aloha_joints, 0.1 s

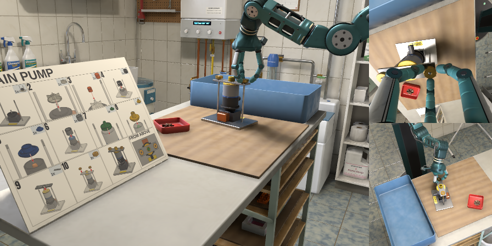R joints -24 43 74 -33 -93 -131, 600 164 176, -1 0 -100, -82 57 1, 30, tips 0 -24 152, 20 11 152, -20 12 153. Torso joints 811. Base. Camera -91 1160 371, 67 -68 -29, -71 -70 2
[-0.412, 0.752, 1.290, -0.573, -1.629, -2.287, 0.20, 0.000, -0.024, 0.152, 0.020, 0.011, 0.152, -0.020, 0.012, 0.153, 0.811, 0.000, 0.000, 0.000]

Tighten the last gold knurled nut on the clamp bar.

[-0.360, 0.677, 1.441, -0.296, -1.488, -2.739, 0.15, 0.000, -0.021, 0.153, 0.016, 0.009, 0.153, -0.015, 0.009, 0.153, 0.811, 0.000, 0.000, 0.000]
